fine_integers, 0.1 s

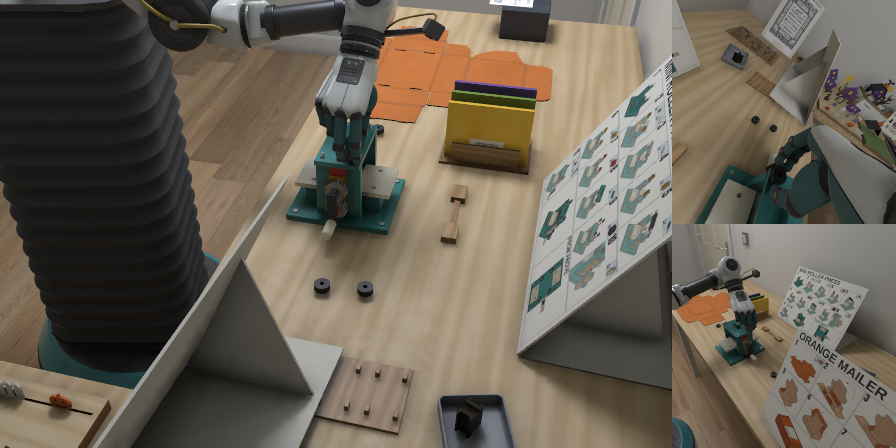R 532 -403 138, 0 1 -100, -35 -94 0, 25, tips 14 25 124, 24 65 125, 6 65 126, -10 43 56, -22 41 51. Base. Camera 522 -1341 720, -2 79 -61, 100 1 -1
53181,-40313,13845,-30853,5645,33,2454,1381,2506,12416,2426,6468,12538,601,6452,12585,-984,4294,5597,-2179,4134,5080,0,0,0

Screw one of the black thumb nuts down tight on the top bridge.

53119,-40232,13862,-31329,-1440,64,3278,1481,2406,12416,2426,6968,12538,596,7198,12512,-984,4194,6097,-2172,3955,5563,4,-20,-4
